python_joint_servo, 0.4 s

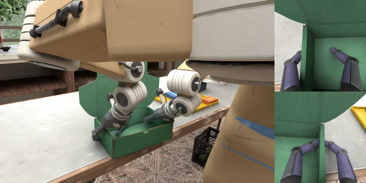R joints 82 -10 -124 83 -77 -55 -69, 487 -96 826, 78 -14 -61, -13 -99 6, 4, tips 0 -10 143, 0 10 144. L joints 83 10 -110 89 -58 -41 -112, 491 104 819, 57 -3 -82, -10 -99 -3, 58, tips 0 37 146, 0 -37 146. Torso joints 496. Base. Camera -18 402 1183, 73 -60 -32, -63 -78 4
right.servo_j([1.433, -0.179, -2.172, 1.449, -1.336, -0.958, -1.197])
right.gripper.move(0.004)
right.move_thumb(0.000, -0.010, 0.143)
right.move_index(0.000, 0.010, 0.144)
left.servo_j([1.451, 0.172, -1.917, 1.560, -1.019, -0.717, -1.947])
left.gripper.move(0.058)
left.move_thumb(0.000, 0.037, 0.146)
left.move_index(0.000, -0.037, 0.146)
torso.move(0.496)
base.move(0.000, 0.000, 0.000)

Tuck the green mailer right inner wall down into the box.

right.servo_j([1.403, -0.182, -2.192, 1.407, -1.276, -0.968, -1.246])
right.gripper.move(0.000)
right.move_thumb(0.000, -0.005, 0.141)
right.move_index(0.000, -0.003, 0.139)
left.servo_j([1.442, 0.155, -1.925, 1.532, -1.025, -0.710, -1.955])
left.gripper.move(0.061)
left.move_thumb(0.000, 0.041, 0.147)
left.move_index(0.000, -0.037, 0.147)
